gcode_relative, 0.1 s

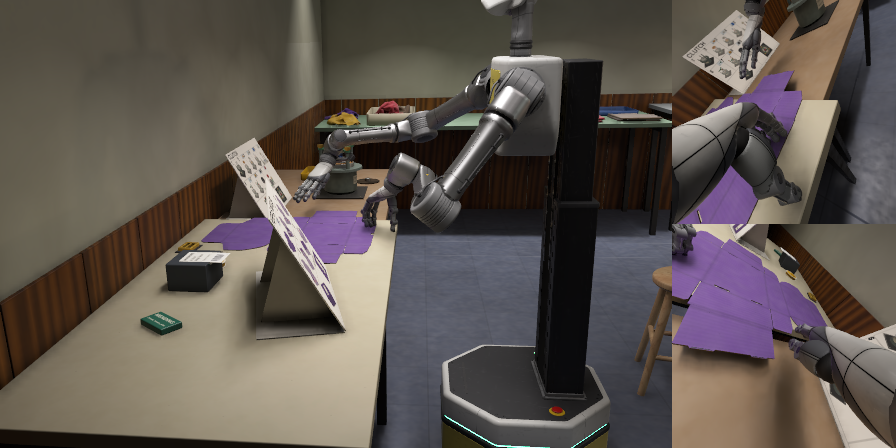R 724 -301 806, 3 5 -100, 50 87 5, 39, tips 30 105 101, 29 155 105, 5 166 110, -19 157 105. L 469 -13 799, -1 2 -100, -77 64 2, 78, tips 11 -3 134, 25 -99 136, 7 -97 135, -11 -99 131. Base. Camera 337 2004 1385, 14 -95 -28, -99 -13 -3

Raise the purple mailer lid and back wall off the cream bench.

T1 G91 G1 X-2.9 Y0.5 Z-0.1 A0.0 B0.0 C0.0 S39.5
T2 G91 G1 X-1.0 Y0.1 Z4.5 A0.1 B0.5 C-0.2 S73.7
